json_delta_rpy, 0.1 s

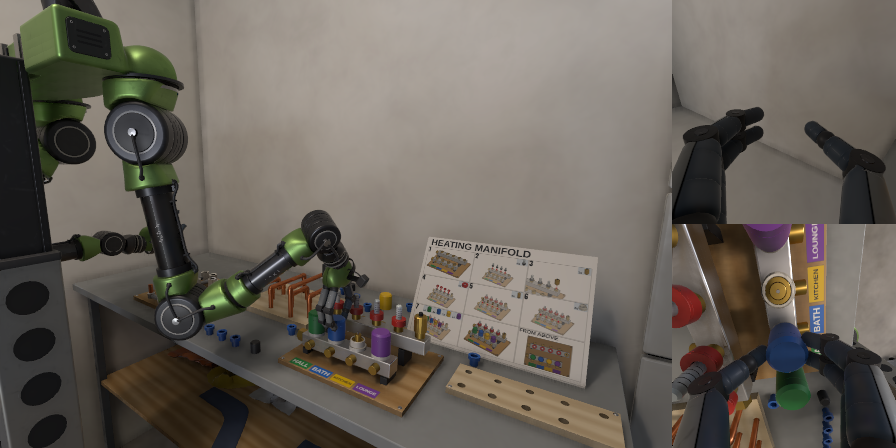R 350 -497 113, -5 -1 -100, -100 5 5, 33, tips 0 -24 144, 12 26 146, -12 26 146. L 392 222 285, 88 0 47, 47 0 -88, 44, tips 0 31 145, 12 -30 147, -12 -30 147. Base. Camera -307 -941 481, 81 56 -17, 57 -82 0

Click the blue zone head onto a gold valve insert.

{"right": {"position": {"x": -0.3, "y": 0.1, "z": 2.1}, "grip": 0.14, "thumb": {"thumb_x": 0.0, "thumb_y": 1.0, "thumb_z": -1.1}, "middle": {"middle_x": 0.0, "middle_y": 0.7, "middle_z": 1.2}}, "left": {"position": {"x": -0.3, "y": 0.1, "z": 0.1}}}
